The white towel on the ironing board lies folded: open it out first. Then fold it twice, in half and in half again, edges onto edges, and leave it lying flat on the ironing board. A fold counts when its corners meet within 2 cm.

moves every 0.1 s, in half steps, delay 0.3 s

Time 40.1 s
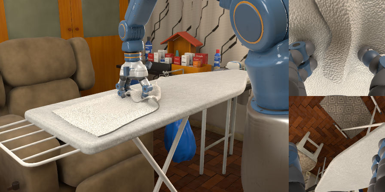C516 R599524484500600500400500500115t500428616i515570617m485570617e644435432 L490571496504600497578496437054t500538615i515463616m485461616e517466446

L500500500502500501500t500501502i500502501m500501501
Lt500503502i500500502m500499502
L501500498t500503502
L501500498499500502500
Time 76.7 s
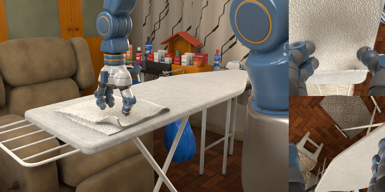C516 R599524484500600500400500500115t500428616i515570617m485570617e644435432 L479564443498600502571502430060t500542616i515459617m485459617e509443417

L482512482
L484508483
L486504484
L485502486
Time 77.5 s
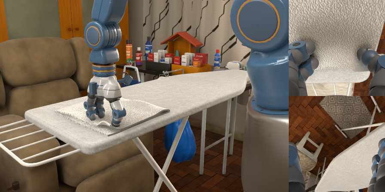C516 R599524484500600500400500500115t500428616i515570617m485570617e644435432 L472570435498600501571502430060t500542616i516459617m486459617e503447414

hold
L495498495
L494494490m498501500
L490496485m498501500
L485500479m499500500
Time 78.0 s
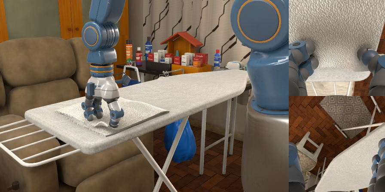C516 R599524484500600500400500500115t500428616i515570617m485570617e644435432 L471570434498600501571502430060t500542616i516460617m486459617e502447413

L485502479m501500500
L486500484
L492486492
L496468499
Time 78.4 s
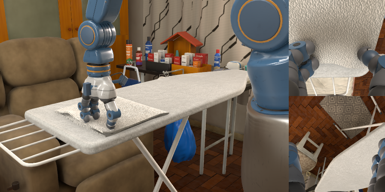C516 R599524484500600500400500500115t500428616i515570617m485570617e644435432 L469569431498600501571502430060t500542616i515460617m484460617e501447411

L493448517
L486440535499500498500
L474456561497500497500
L464480583495498496500
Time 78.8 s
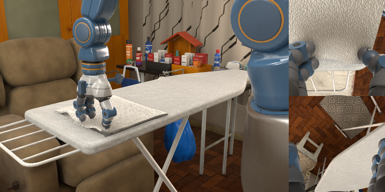C516 R599524484500600500400500500115t500428616i515570617m485570617e644435432 L467566429498600501571502430060t500542616i515460617m485460617e502445409

L461496593495498495500
L461498593497498495500
L462496591497500497500
L462496591497500497500
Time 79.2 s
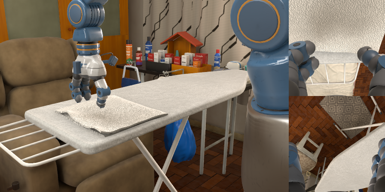C516 R599524484500600500400500500115t500428616i515570617m485570617e644435432 L461557441500600499572499430060t500542616i515460617m485460617e504445413

L463500587497500495500
L466506578497498497500
L475512553498498499500
L486516529500500500500
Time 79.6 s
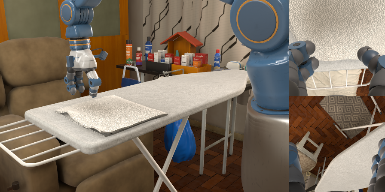C516 R599524484500600500400500500115t500428616i515570617m485570617e644435431 L452556462504600496572494431060t500542616i515460617m485460617e500458425

L494512513
hold
hold
hold
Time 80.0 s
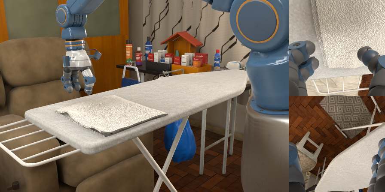C516 R599524484500600500400500500115t500428616i515570617m485570617e644435432 L447559474507600494572491432060t500542616i515460617m485460617e497472432

hold
hold
L499498498
hold
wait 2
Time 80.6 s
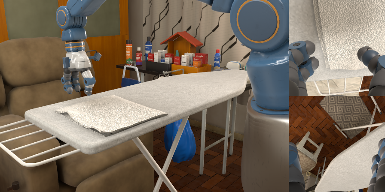C516 R599524484500600500400500500115t500428616i515570617m485570617e644435432 L447559475506600494572491431060t500542616i515460617m485460617e497473433

L510500486500510500500
L521500469502524501500
L537500448504540499500
L551502431504554499500
L556502420506562502500
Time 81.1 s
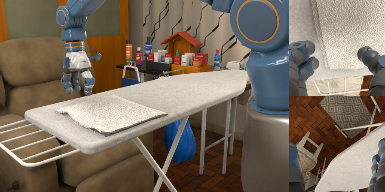C516 R599524484500600500400500500115t500428616i515570617m485570617e644435432 L447559473506600494570491429060t500542616i515460617m485460617e497471432

L559502415506564500500
L562504413504566499500
L562504413504566499500
L562504413504566499500
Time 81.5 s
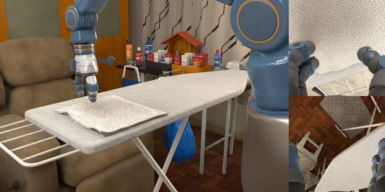C516 R599524484500600500400500500115t500428616i515570617m485570617e644435432 L457560460503600496538495408060t500542616i515460617m485460617e500456423

L561504415504566499500
L558504421504562499500
L552504427504556499500
L541502443502544501500
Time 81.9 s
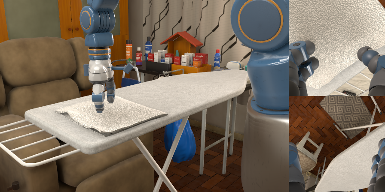C516 R599524484500600500400500500115t500428616i515570617m485570617e644435432 L471561441501600499488499401060t500542616i515460617m485460617e503444409

L527502462500530500500
L514500481501514498500
L504500495
hold
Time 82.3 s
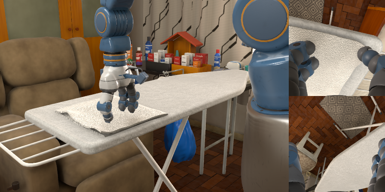C516 R599524484500600500400500500115t500428616i515570617m485570617e644435432 L482562427501600502452502413060t500542616i515460617m485460617e506438400

hold
L489498516498488501500t500503500i500497500m500497500
L476496533498474501500t500504500i500496500m500496500
L460494553496458499500t500503500
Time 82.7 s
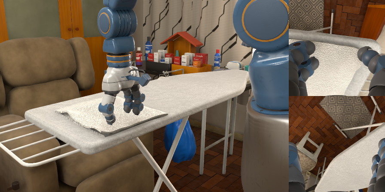C516 R599524484500600500400500500115t500428616i515570617m485570617e644435432 L484562423502600502443503418060t500542616i515460617m485460617e506437398

L448492573494442498500
L441492583494434500500
L438492587494432500500
L438490587494432500500
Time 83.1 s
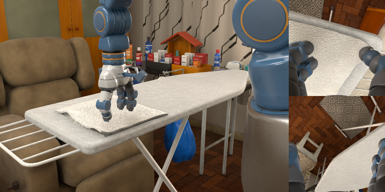C516 R599524484500600500400500500115t500428616i515570617m485570617e644435432 L481561428501600501455501411065t500545616i515457617m485457617e505439402

L438490587494432500500
L436490586496432501500
L436490586496432501500
L441494583494432500500
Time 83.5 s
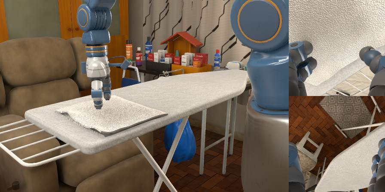C516 R599524484500600500400500500115t500428616i515570617m485570617e644435431 L465559449503600496510496401067t500546616i515456617m485456617e502448415

L448502573496436501500
L464514548498460501500
L481524524
L492516508
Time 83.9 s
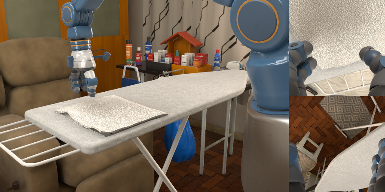C516 R599524484500600500400500500115t500428616i515570617m485570617e644435431 L452557468507600493559491420067t500546616i515456617m485456617e499463428

hold
L500498500
hold
L500502500
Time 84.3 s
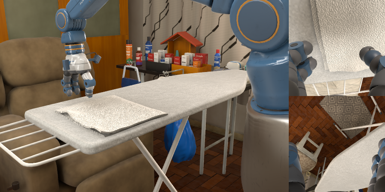C516 R599524484500600500400500500115t500428616i515570617m485570617e644435432 L447561474508599493572489432067t500546616i515456617m485456617e497475433

L500512500501498502500
L500524500501494502500
L500532500
L500534500502496501500
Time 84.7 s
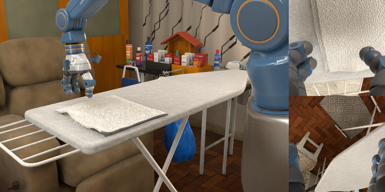C516 R599524484500600500400500500115t500428616i515570617m485570617e644435432 L447561475507599493572490431067t500546616i515456617m485456617e497475433

L500528500
L501522498
L500514500
L500504500
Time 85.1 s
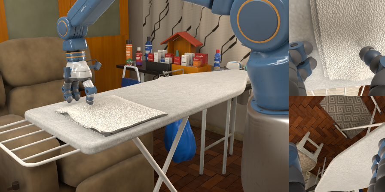C516 R599524484500600500400500500115t500428616i515570617m485570617e644435432 L447568475506600494575491434067t500546616i515456617m485456617e496478434

hold
hold
L499502502t500498500i500501500m500501500
L497502503t500494499i500505500m500505500
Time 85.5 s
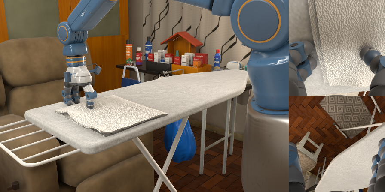C516 R599524484500600500400500500115t500428616i515570617m485570617e644435432 L447571475506600495575492434067t500546616i515456617m485456617e496479435

L495502503498500499500t500486498i500511499m500511499
L497502503t500478494i500517497m500517497
L498502501499500498500t500479494i500517496m500517496
Lt500505501i500496501m500495501
Lt500514503i500489502
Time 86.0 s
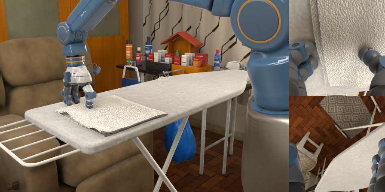C516 R599524484500600500400500500115t500428616i515570617m485570617e644435432 L446571475506600494575492434060t500542616i515460617m485460617e495481435

Lt500518504i500485503m500487503
Lt500515502i500493501m500493501
Lt500511501
L501502498t500497500i500504500m500505500
